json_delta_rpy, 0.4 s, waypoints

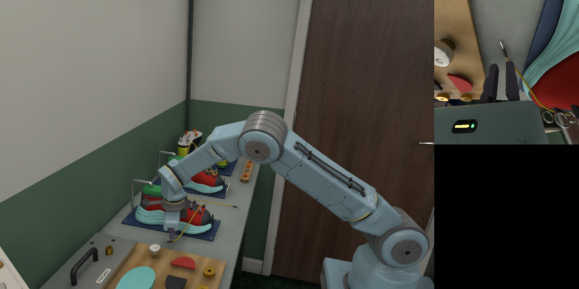R 650 -62 41, 1 0 -100, 28 -96 1, 14. Camera 367 722 630, 19 -92 -33, -97 -22 7

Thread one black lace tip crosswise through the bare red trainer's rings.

{"arm": {"position": {"x": -1.2, "y": -4.3, "z": -26.7}, "rotation": {"roll": 0.0, "pitch": 0.4, "yaw": 3.4}}}
